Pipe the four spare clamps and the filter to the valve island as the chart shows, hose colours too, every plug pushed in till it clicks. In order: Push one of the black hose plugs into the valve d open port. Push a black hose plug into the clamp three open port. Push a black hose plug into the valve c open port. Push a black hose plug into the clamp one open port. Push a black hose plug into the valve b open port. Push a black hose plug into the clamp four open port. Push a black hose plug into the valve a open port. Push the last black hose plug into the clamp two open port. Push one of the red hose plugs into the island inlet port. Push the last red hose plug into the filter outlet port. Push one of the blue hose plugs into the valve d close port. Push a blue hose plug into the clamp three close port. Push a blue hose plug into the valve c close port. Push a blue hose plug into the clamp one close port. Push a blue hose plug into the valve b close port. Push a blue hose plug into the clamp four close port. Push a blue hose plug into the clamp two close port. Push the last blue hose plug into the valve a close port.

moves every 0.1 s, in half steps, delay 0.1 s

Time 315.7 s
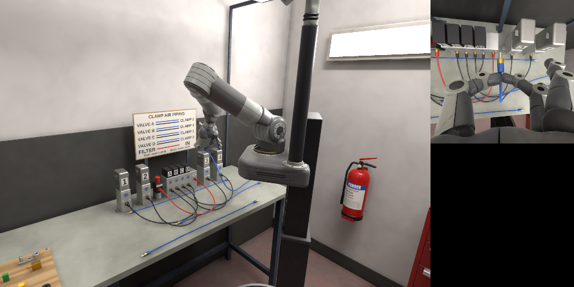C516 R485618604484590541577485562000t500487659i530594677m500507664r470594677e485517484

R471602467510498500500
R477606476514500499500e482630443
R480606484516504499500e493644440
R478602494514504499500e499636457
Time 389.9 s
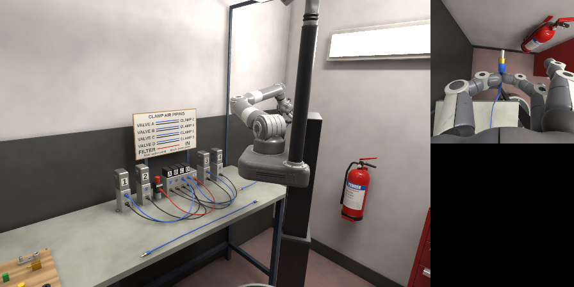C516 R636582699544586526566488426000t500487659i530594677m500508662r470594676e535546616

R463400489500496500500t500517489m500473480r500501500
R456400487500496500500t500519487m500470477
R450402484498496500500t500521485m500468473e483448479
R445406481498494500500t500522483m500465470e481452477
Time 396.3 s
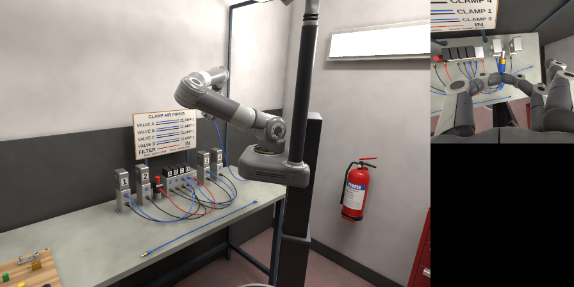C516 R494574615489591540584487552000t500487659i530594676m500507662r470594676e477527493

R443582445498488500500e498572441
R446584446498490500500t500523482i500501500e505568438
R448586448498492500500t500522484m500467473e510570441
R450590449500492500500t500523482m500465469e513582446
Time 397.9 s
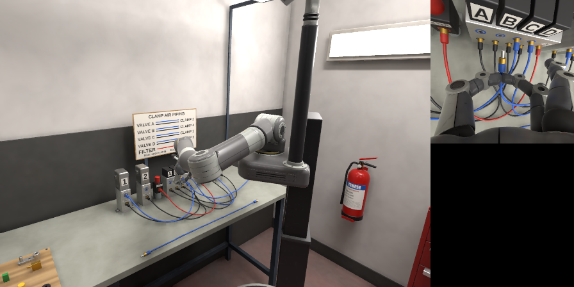C516 R459658584496589545571470564000t500487659i530595676m500507662r470594676e491584460

R488520513
hold
Rt500522484i500499500m500467472
Rt500519487i500496502m500471477r500496502
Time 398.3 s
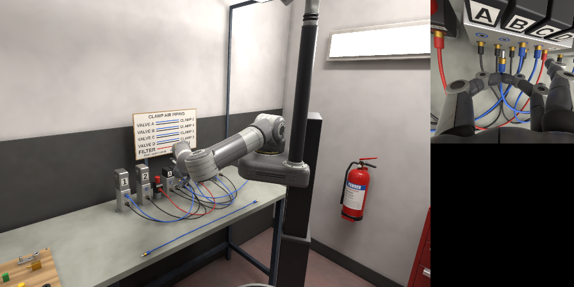C516 R457661586496589545571471564000t500488659i530594676m500507662r470594676e490585462

Rt500516489i500492503m500475482r500493503
Rt500513492i500495502m500480486r500494502
R498498500i500499500m500480486r500499500
R498498502i500504499r500503499
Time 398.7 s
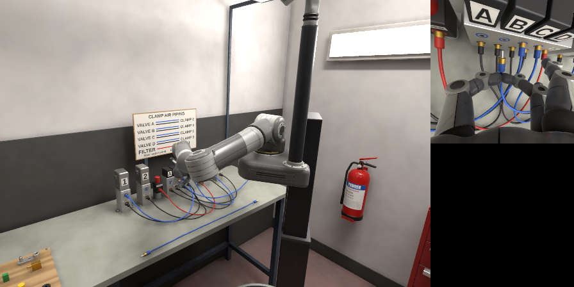C516 R457661586496589545571471564000t500487660i530589679m500507663r470588679e490585462

Ri500505498r500505498
hold
Ri500502499r500503499
hold
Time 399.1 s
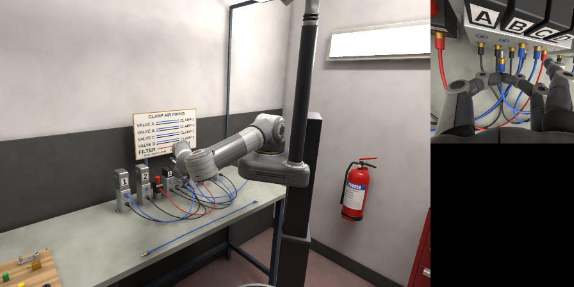C516 R457661586496589545571471564000t500487660i530593677m500507663r470593677e490584462

hold
hold
hold
Ri500501500
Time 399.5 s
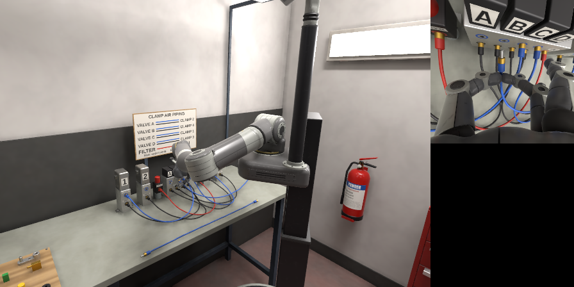C516 R457661586496589545571471564000t500487660i530594677m500507663r470594676e490584462

hold
hold
hold
hold
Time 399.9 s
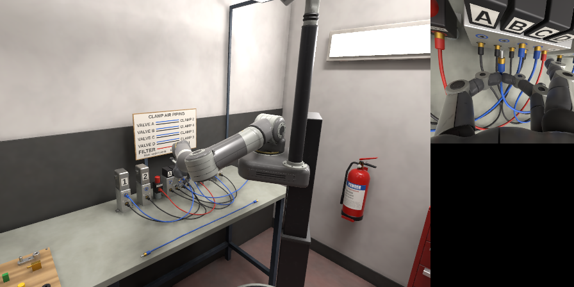C516 R457661586496589545571471564000t500487660i530595677m500507663r470594677e490584462

hold
hold
hold
hold
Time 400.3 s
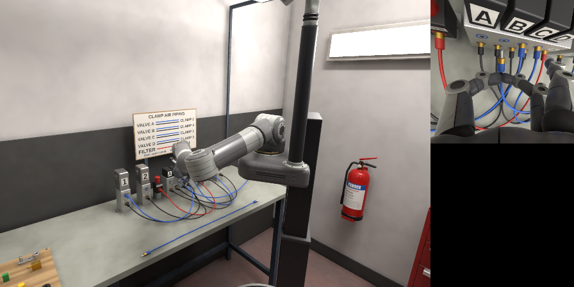C516 R457661586496589545571471564000t500487660i530595677m500507663r470594677e490584462

hold
hold
hold
R498500500495504495500
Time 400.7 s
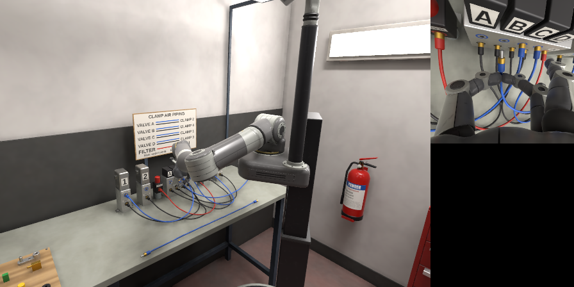C516 R457661586496589545571471564000t500487660i530595677m500507663r470594677e490584462

R497500503490506490500
R495498507489508488500
R495498507489508488500
R497498505487508488500
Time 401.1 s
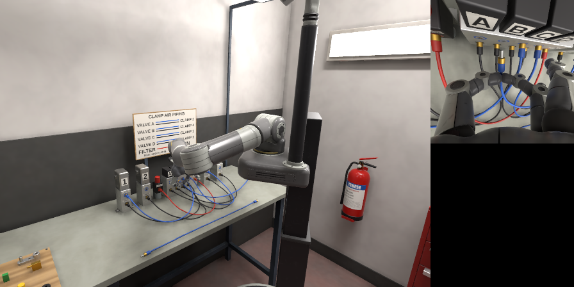C516 R456661587506592538572470562000t500487660i530595677m500507663r470594677e483579468

R497500505488508490500
R495500507488508490500
R495498507487508488500
R497500505487508488500
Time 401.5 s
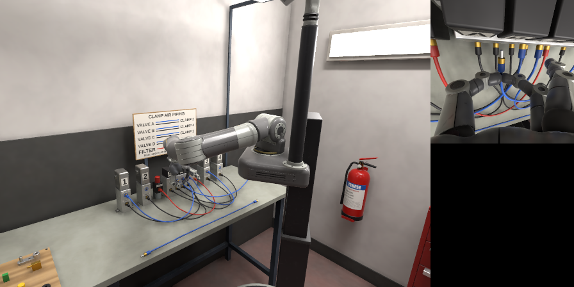C516 R456660588516595529573470561000t500487660i530595677m500507663r470594677e477574477

R497500505490506490500
R498500502495504495500
R500500500
hold
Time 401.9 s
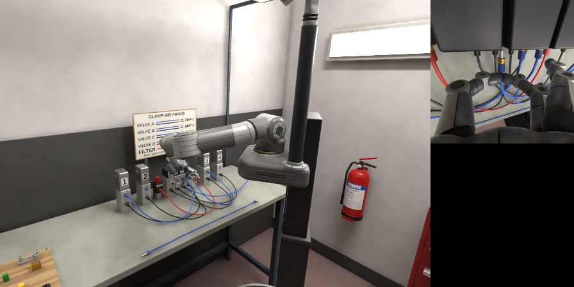C516 R455661588521595523574469560000t500487660i530595677m500507663r470594677e474572482

hold
hold
hold
hold
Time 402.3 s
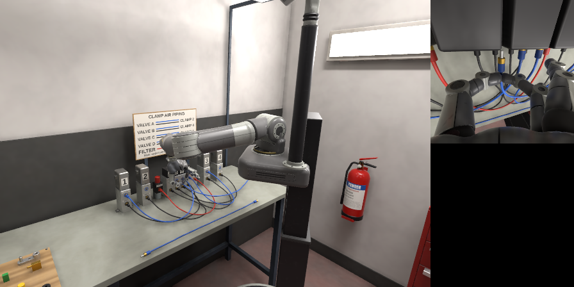C516 R455661588521595523574469560000t500487660i530595677m500507663r470594677e474572482

hold
hold
hold
hold
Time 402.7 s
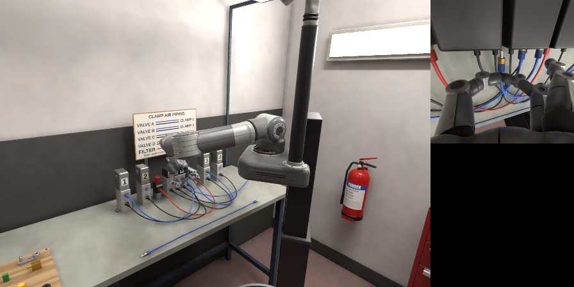C516 R455661588521595523574469560000t500487660i530595677m500507663r470594677e474572482

hold
hold
hold
R495498507498502498500
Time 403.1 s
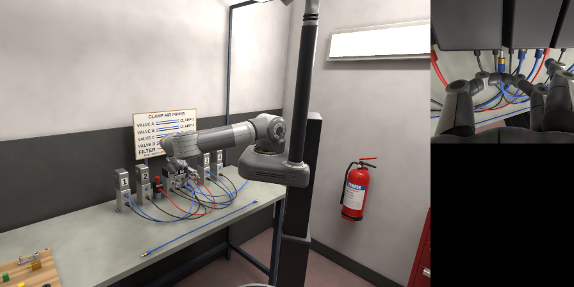C516 R455661588521595523574469560000t500487660i530595677m500507663r470594677e474572482

R490498512497502497500
R489500515498504498500
R488500513498508500500
R491498514500510500500
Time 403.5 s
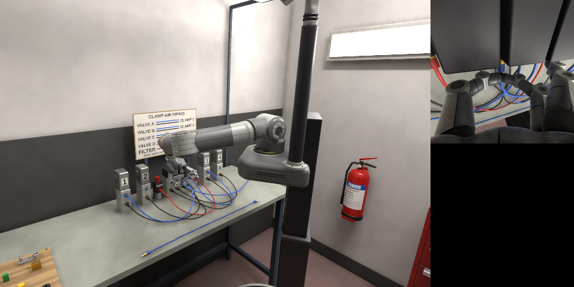C516 R453661591523595521576469557000t500487660i530595677m500507663r470594677e472571487

R489498517500512500500t500514490m500478484
R488500521500510500500t500516489m500475481
R489500523500506500500t500518487m500472478
R489498523t500516489i500502499m500475481r500502499
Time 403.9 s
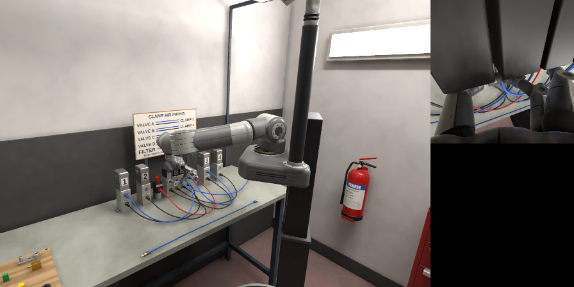C516 R452661592525595518580469552000t500487660i530595677m500507663r470594677e471572491

R487498523t500514491i500505497m500478485r500505497
Rt500511493i500509496m500482488r500509496
R486496521502502502500t500509494i500511494m500485490r500511494
R487496517t500507496i500511494m500489493r500511494
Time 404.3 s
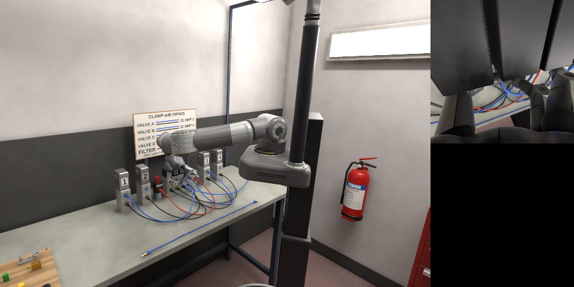C516 R452661592525595518580469552000t500487660i530603673m500508663r470602673e470572491

R490498512502500502500t500506496i500510494m500490494r500511493
R495498505i500509494m500490494r500510494e502506498
R498498500i500507495r500508495e504506491
Ri500505496
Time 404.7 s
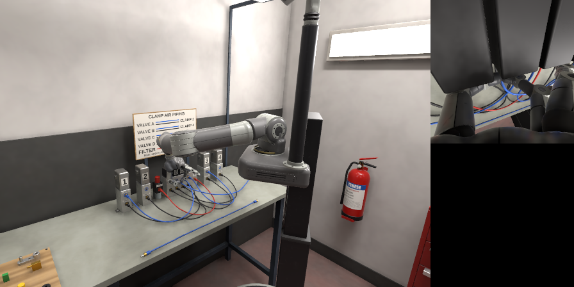C516 R452661592524595519580469552000t500487660i530614666m500508663r470615665e471573489

Rr500502498
hold
R498500502t500507496m500489493
hold
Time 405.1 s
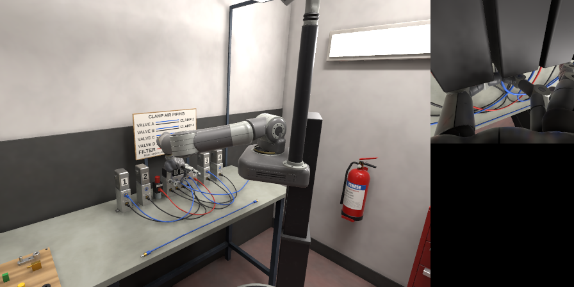C516 R452661592524595519580469552000t500487660i530617663m500508663r470616664e471573489

Rt500504496i500502499m500494494r500502499
R499498504t500497497i500505496m500504496r500506496
Rt500492499i500507494m500510497r500507494
Rt500491499m500511498r500506495
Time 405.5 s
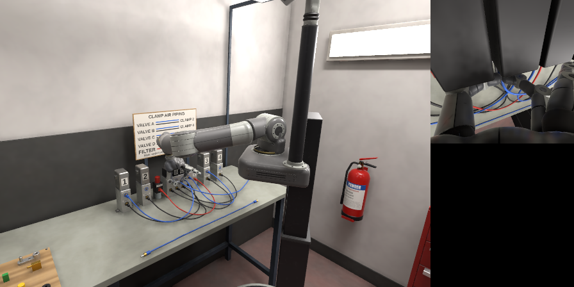C516 R452660592524595519580469552003t500485658i530619662m500511660r470621660e471573489

Rt500492500
Rt500494500m500504501
Rt500496500
Ri500505496
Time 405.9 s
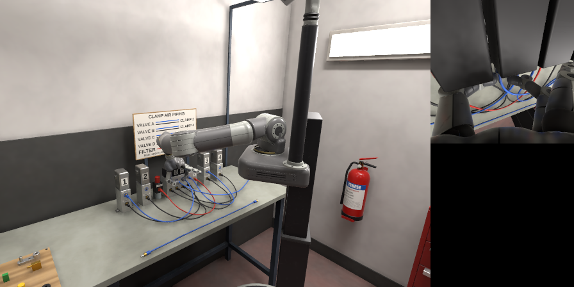C516 R452660592524595519580469552019t500477658i530620661m500520660r470625657e471573489

Rt500501500
Ri500505496
Ri500502498
R500498500
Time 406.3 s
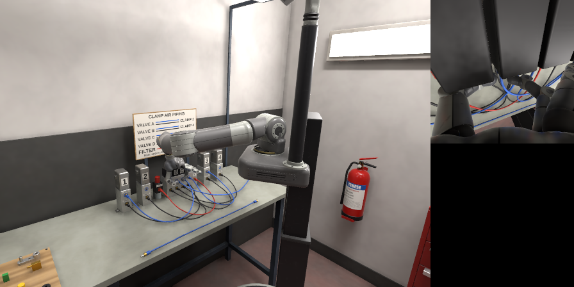C516 R452660592524595519580469551018t500478658i530625657m500519660r470625657e471573489

R497486497
R496470489i500502498
R510466469502498502500
R525472454509496502500
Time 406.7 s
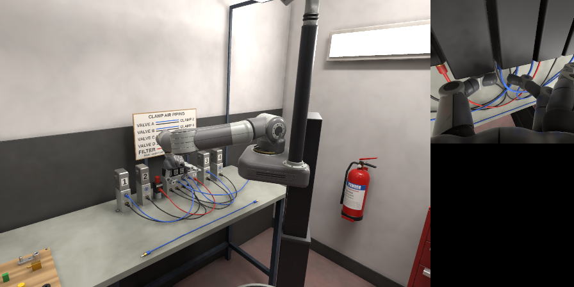C516 R453655589523595520580470552018t500478658i530623659m500519660r470625657e472569485

R525482462519494504500
R514492479528490508500e557552412
R506498491531486510500
R503496495531486510500
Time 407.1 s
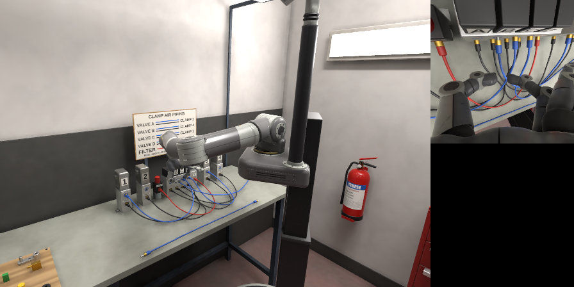C516 R456653584516591539578464552018t500478658i530623659m500519660r470625657e484577467

R501496496528488508500e556542445
R500498498526488509500e549522453
R496504501522488508500e541512461
R495510505520490506500e530512475
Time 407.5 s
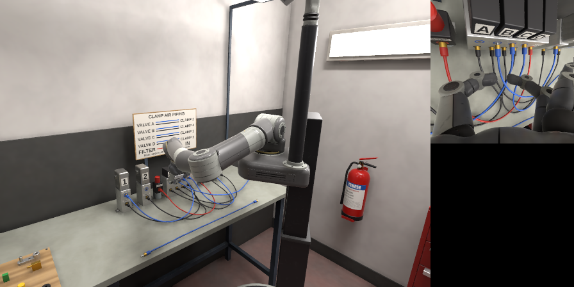C516 R456652584506582557576459551018t500478658i530623659m500519660r470625657e495583456

R491520514513494503500e505500495
R488528521e483490514
R489528523e479498519
R492526520500500502500e485508517
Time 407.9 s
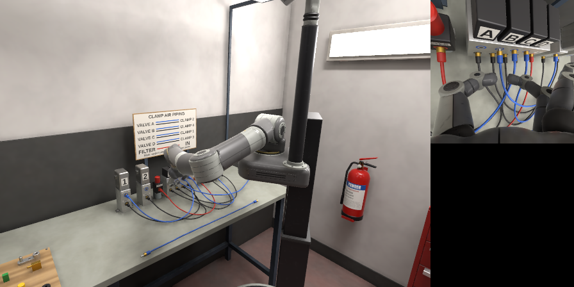C516 R453657588503579562575457551018t500478658i530623659m500519660r470625657e493583458

R497522515e487502515
R501518514e486494513
R501514512e488492511
R500510508e490488508
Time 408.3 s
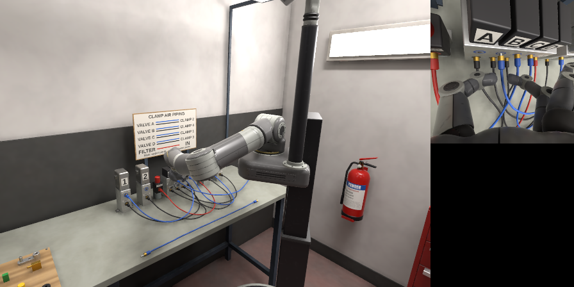C516 R453662591503579562575458551018t500478658i530623659m500519660r470625657e490583461

R501504504e493490506
hold
R500500500
hold
R500500500t500504500i500502498m500495499
Rt500505500
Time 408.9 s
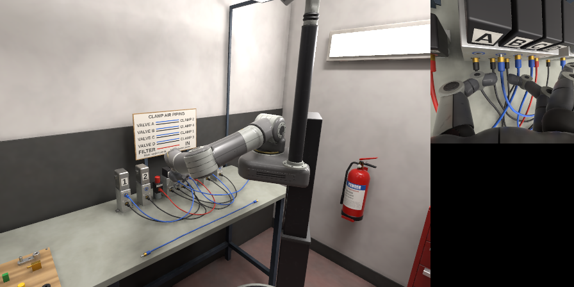C516 R453662592502579562575458551018t500478658i530623659m500519660r470625657e489582461

Rm500495500
Rt500504500m500495500
Rt500503500m500495500
Rt500503500m500495500
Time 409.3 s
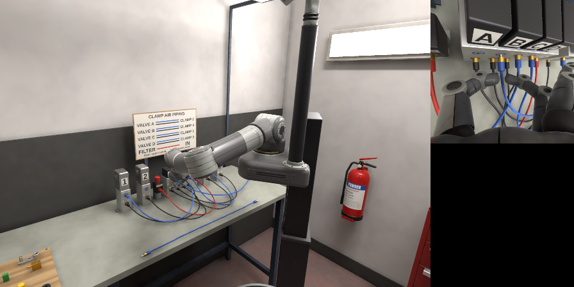C516 R453662592502579562575458551007t500483658i530622660m500513660r470625657e489582461

Rt500504500m500495500
Rt500504500m500495500
Rt500505500m500494500
Rt500502499m500499499
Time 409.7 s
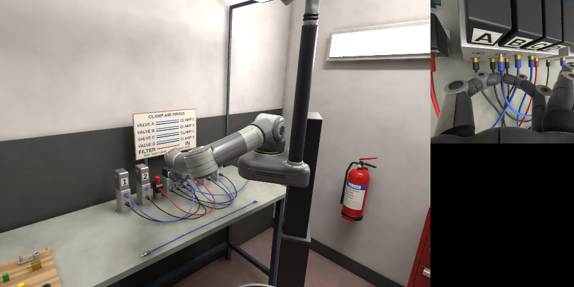C516 R453662592502578562575458551001t500486659i530622660m500510661r470625657e489582461

Rt500509494i500501499m500486491r500498502
Rt500517488i500498502m500474481r500494505
Rt500522484i500494505m500466473r500491508
Ri500492506r500492507
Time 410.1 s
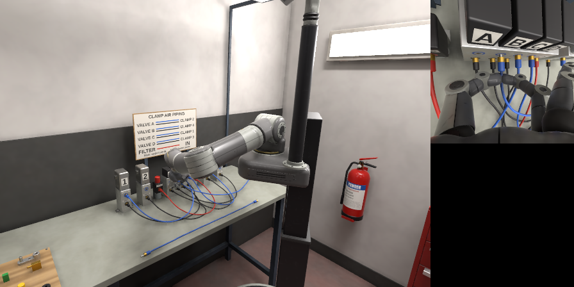C516 R453662592502579562575458551000t500488658i530619662m500507659r470620661e489582461

Ri500491507m500469475r500492506
Ri500493505r500492506
Ri500493505r500493505
R500500502i500496503
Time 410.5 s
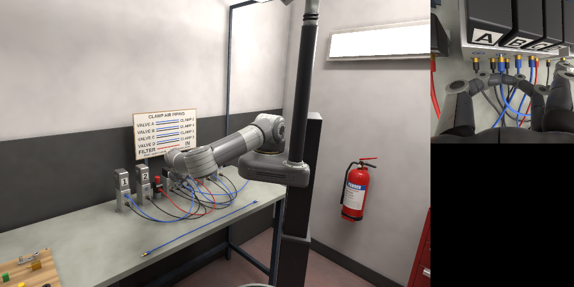C516 R453662592502579562575458551000t500488658i530610669m500507659r470608670e489582461

R496500509i500496502
R491500516t500521485i500499500r500501499
R489498517
R488496519m500469476
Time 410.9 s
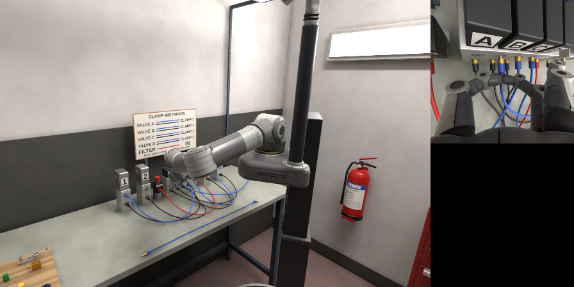C516 R452663593502579562575458551000t500488657i530602674m500507659r470605672e488582463

R486498519
R487500515
R488498513
R486500513
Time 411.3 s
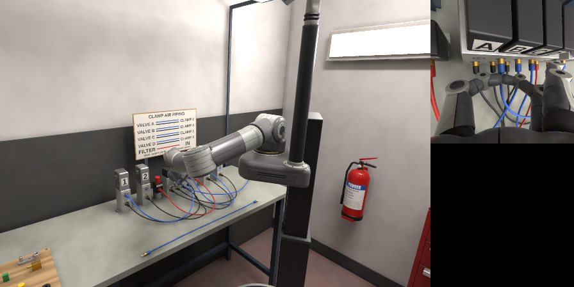C516 R452662593502579562575458551000t500488657i530602674m500507659r470603673e487582464

R489500515
R493498516
R496498519
R498500521
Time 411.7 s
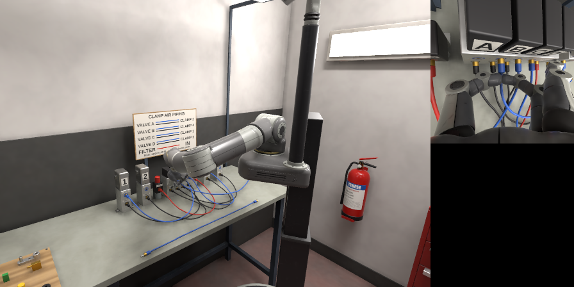C516 R452662593502579562575458551000t500488657i530602674m500507659r470603673e487581464

R499500515
R497500507
R500500500
R501500496
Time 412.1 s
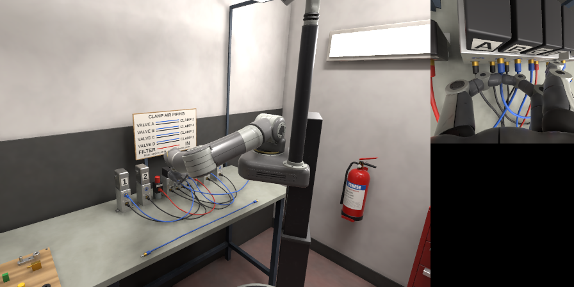C516 R452662593502578562575458551000t500488658i530602674m500507659r470603673e488581463

hold
R500500500m500469475
Rt500518488i500505497m500472480r500504498
Rt500515490i500503498m500476484r500501499
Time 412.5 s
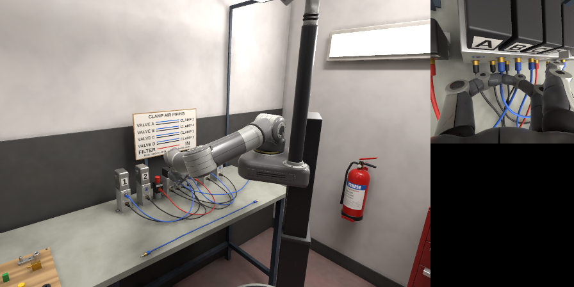C516 R452662593502578562575458551000t500488658i530602674m500507659r470604673e488581463

Rt500512492i500502499m500481488
Rt500510494i500503498m500484490
Ri500504497r500498501
R500502500i500505497r500497502
hold
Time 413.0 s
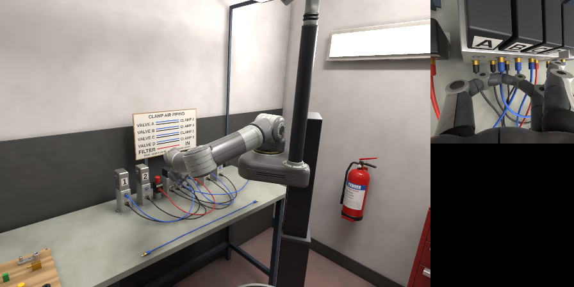C516 R452662593502579562575458551000t500488658i530602674m500507660r470603673e488581463

Rr500499501
Rr500501499
Ri500502499r500503498
Rt500509494i500503498m500486491r500505497
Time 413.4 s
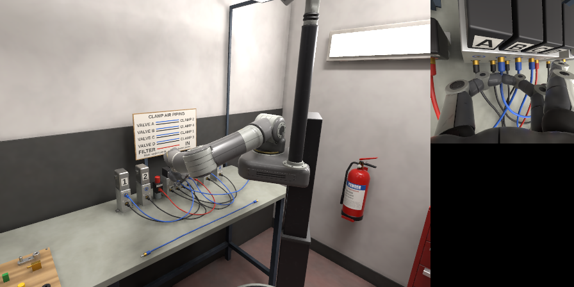C516 R452663593502579562575458551000t500488658i530607671m500507660r470602674e488581463

Rt500502497i500509493m500496496r500512492
Rt500494499i500516488m500507499r500512492
Rt500491500m500511500r500517487
Rt500491500i500513490m500511500r500513489
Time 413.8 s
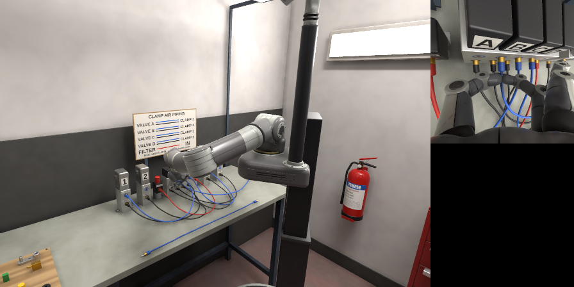C516 R452663593502579562575458551003t500485657i530614666m500511659r470614666e488581463

R500500500i500508493m500509501r500507494
Rt500498500m500503500r500504496
Rr500505496
hold
